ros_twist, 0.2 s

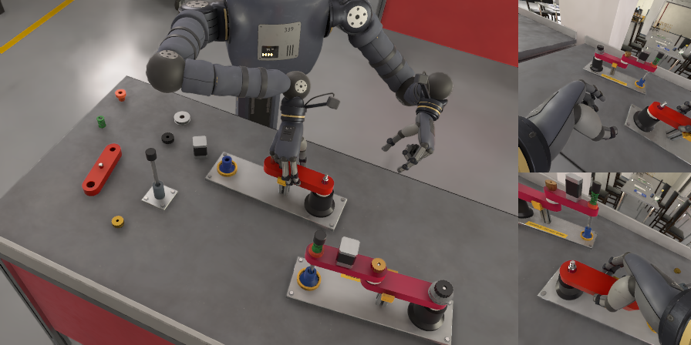R 519 -22 108, 17 24 -96, 82 -57 0, 41, tips 16 19 124, 24 75 125, 7 75 125, -10 43 56, -22 42 51. L 530 227 142, 14 -75 -65, -98 -17 0, 40, tips 15 -9 124, 15 -84 126, 6 -43 74, -10 -40 66, -21 -39 59. Base. Camera 1294 -314 1077, -63 15 -77, 18 98 5

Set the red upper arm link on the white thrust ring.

right_twist: {linear: {x: -0.002, y: 0.000, z: 0.001}, angular: {x: 0.00, y: 0.00, z: 0.00}}
right_gripper: {position: 0.043}
right_thumb: {thumb_x: -0.006, thumb_y: -0.098, thumb_z: 0.021}
right_index: {index_x: 0.005, index_y: 0.057, index_z: 0.010}
right_middle: {middle_x: 0.002, middle_y: 0.054, middle_z: 0.013}
right_ring: {ring_x: 0.000, ring_y: 0.000, ring_z: 0.000}
right_little: {little_x: 0.000, little_y: 0.000, little_z: 0.000}
left_twist: {linear: {x: 0.000, y: 0.000, z: 0.000}, angular: {x: 0.00, y: 0.00, z: 0.00}}
left_gripper: {position: 0.040}
left_thumb: {thumb_x: 0.000, thumb_y: 0.000, thumb_z: 0.000}
left_index: {index_x: 0.000, index_y: 0.000, index_z: 0.000}
left_middle: {middle_x: 0.000, middle_y: 0.000, middle_z: 0.000}
left_ring: {ring_x: 0.000, ring_y: 0.000, ring_z: 0.000}
left_little: {little_x: 0.000, little_y: 0.000, little_z: 0.000}
cmd_vel: {linear: {x: 0.000, y: 0.000}, angular: {z: 0.00}}
